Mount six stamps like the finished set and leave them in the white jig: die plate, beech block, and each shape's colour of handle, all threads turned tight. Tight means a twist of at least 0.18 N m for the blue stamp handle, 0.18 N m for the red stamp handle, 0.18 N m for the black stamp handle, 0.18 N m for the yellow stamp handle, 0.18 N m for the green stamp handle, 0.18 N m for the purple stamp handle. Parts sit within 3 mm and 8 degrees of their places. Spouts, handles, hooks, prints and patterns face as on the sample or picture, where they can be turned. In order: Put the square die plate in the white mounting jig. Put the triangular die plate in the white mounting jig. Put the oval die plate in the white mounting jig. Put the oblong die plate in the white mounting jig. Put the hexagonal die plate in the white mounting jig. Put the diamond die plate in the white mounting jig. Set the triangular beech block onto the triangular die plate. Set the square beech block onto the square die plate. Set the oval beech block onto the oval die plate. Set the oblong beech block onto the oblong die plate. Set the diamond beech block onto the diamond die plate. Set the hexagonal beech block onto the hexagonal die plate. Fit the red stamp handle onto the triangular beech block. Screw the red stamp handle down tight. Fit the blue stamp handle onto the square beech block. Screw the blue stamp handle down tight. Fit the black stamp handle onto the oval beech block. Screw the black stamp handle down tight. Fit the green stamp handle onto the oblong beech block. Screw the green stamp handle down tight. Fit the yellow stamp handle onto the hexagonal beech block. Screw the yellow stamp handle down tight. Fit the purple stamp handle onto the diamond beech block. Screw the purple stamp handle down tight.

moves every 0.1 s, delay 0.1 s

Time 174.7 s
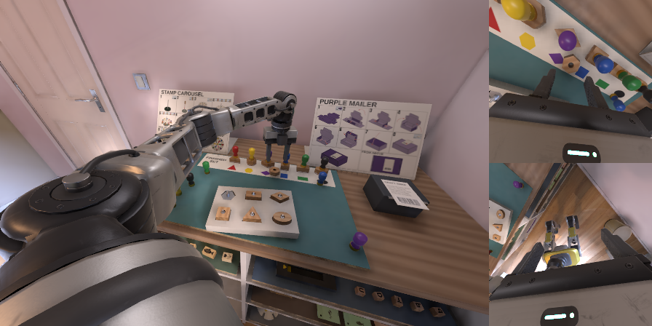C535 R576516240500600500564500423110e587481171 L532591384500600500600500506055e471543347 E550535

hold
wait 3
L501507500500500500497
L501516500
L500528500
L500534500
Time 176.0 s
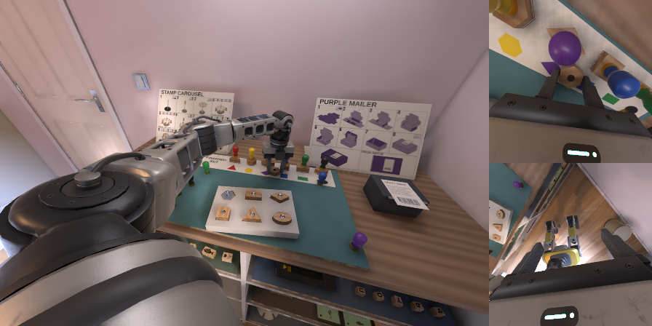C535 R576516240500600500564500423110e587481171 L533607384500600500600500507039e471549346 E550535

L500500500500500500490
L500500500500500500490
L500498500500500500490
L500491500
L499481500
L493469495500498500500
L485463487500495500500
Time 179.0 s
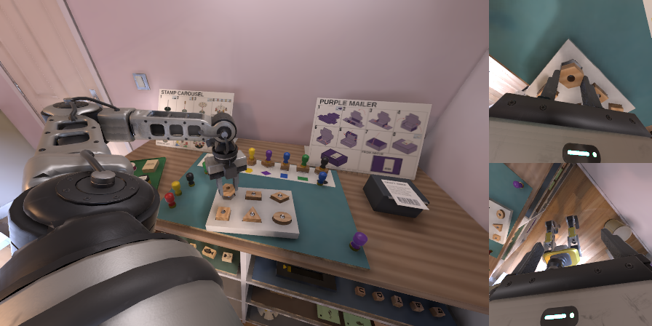C535 R576516240500600500564500423110e587481171 L488597346500600500591500541039e418533329 E550535

L500509500
L500508500
L500507500
L500506500
L500505500
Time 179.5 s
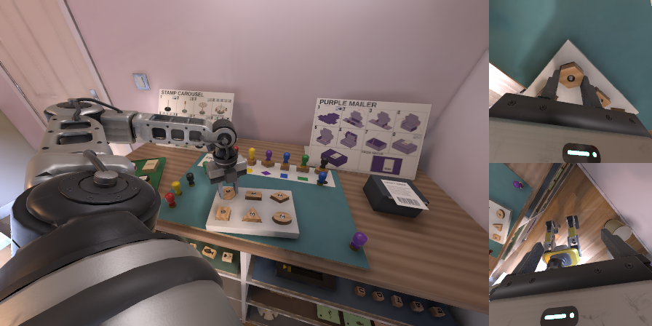C535 R576516240500600500564500423110e587481172 L488601346500600501591499541039e419533330 E550535

L500500501
hold
hold
hold
L500500500500500500511
hold
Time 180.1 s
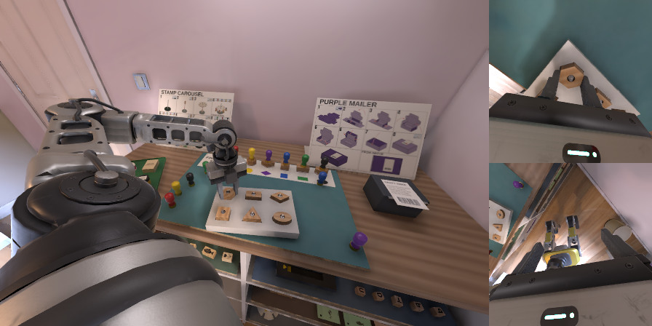C535 R576516240500600500564500423110e587481171 L488601346500600500591500541040e418533330 E550535

hold
hold
L500495500
L500487500
L492478499500497500493
L478472498500492500500e481494482
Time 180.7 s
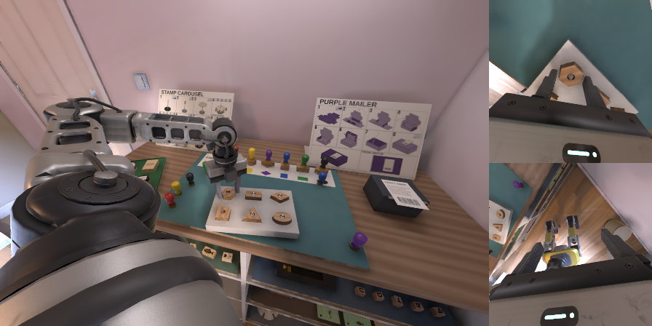C535 R576516240500600500564500423110e587481171 L487597346500600500591500541050e417532328 E550535

L460476496500488500500e469488466
L445486494500485500500
L435495493499483500500
L432499493499483500500
L438501494500484501500e478487444
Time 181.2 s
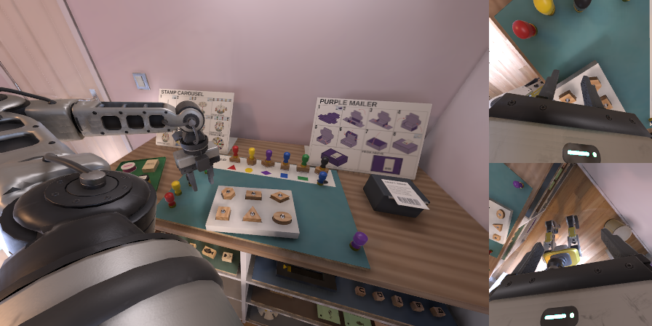C535 R576515240500600500564500423110e587481171 L462589344501600500578500563043e399522302 E550535

L449503495500487501500
L464505497500492500500
L479506499
L491505500500499501500
hold
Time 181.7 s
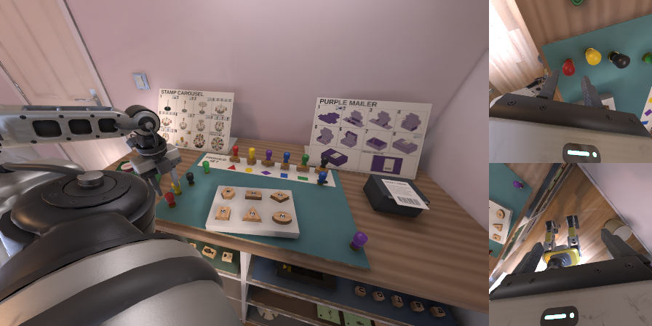C535 R576515240500600500564500423110e587481171 L441591342501600500567499574043e395520288 E550535

hold
hold
hold
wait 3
L500505499500495500496
L500511499500490500500
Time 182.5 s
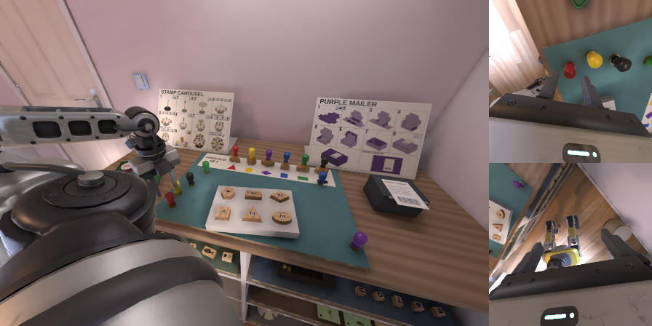C535 R576515240500600500564500423110e587481171 L441591342500600500566500575043e395520289 E550535

L501518499500492500500
L500522499500496500500
L500518500
L500511500500500500493e500506504
L500505500e499504501
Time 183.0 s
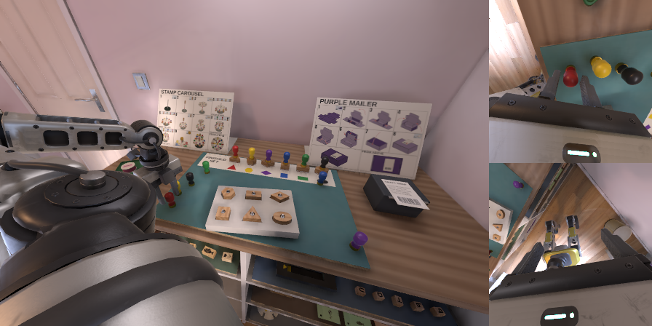C535 R576515240500600500564500423110e587481171 L441600342500600500558500581032e396521291 E550535

L500502500500500500468
hold
hold
hold
L500499500
L500491500500499500500
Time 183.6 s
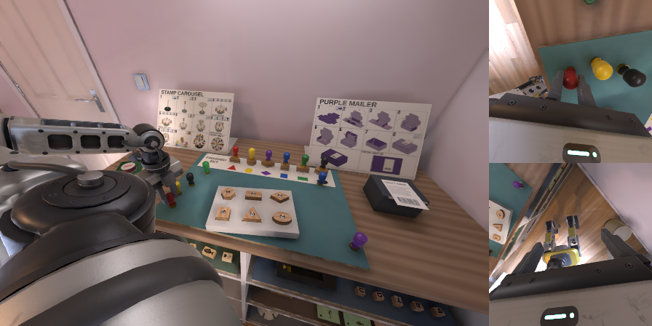C535 R576516240500600500564500423110e587481171 L441601342500600500558500581025e396522291 E550535

L501481500500495500500
L508470498500479500500
L517464496500461500500
L528471493500452500500e503497509
L537482490500450500500e505500519
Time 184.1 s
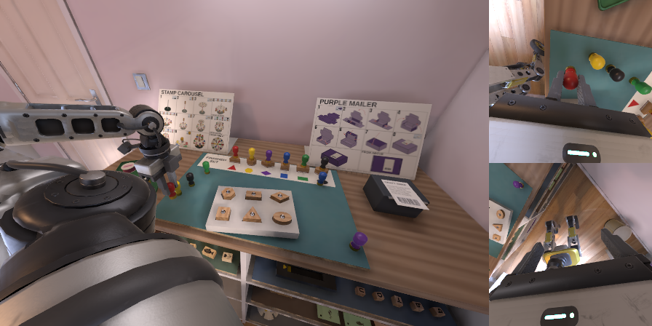C535 R576516240500600500564500423110e587481171 L448587340500600500514500599025e396519291 E550535

L542492490500450500500e507503528
L542497490500451500500
L542500490500451499500
L542500490500451499500
L542500490500451500500
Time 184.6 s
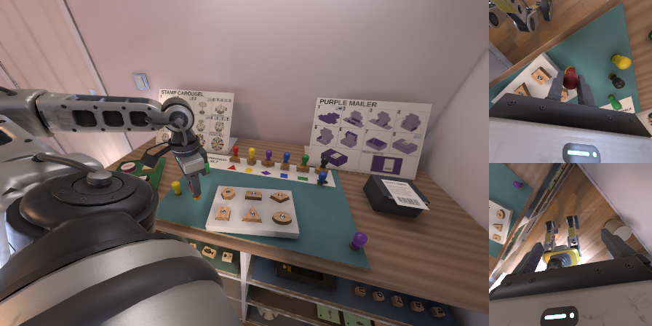C535 R576516240500600500564500423110e587481171 L470584334500600500432500573025e403521309 E550535

L542501490500451500500
L542501490500451500500
L541500489500451499500
L541500490500450500500
L542501490500453500500
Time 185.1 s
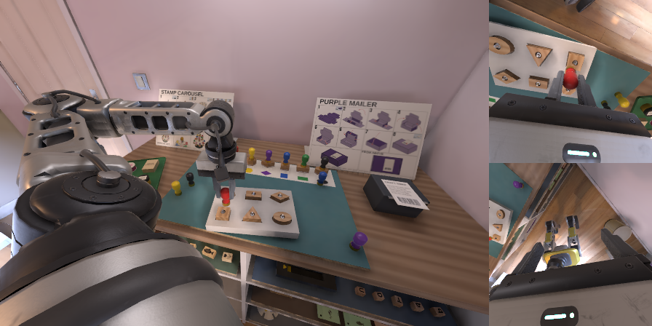C535 R576516240500600500564500423110e587481171 L492585329500600500400500493025e420533331 E550535

L543503490500457500500
L534505491500470500500e539519522
L519507495500486499500e523509509
L507506498500496499500e507505502
L501504499e501502500
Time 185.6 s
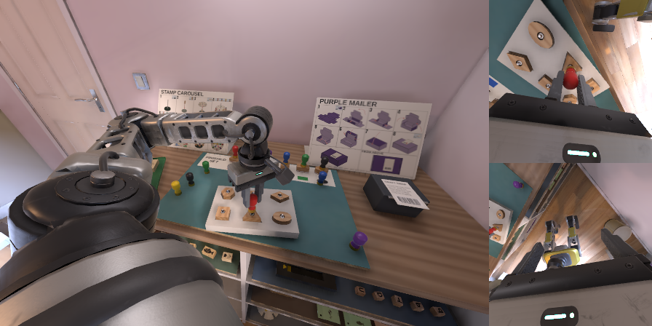C535 R576516240500600500564500423110e587481171 L506588325500600500413500451025e436543341 E550535

Le500499500
hold
hold
L500500500
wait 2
L500501500
L500502500
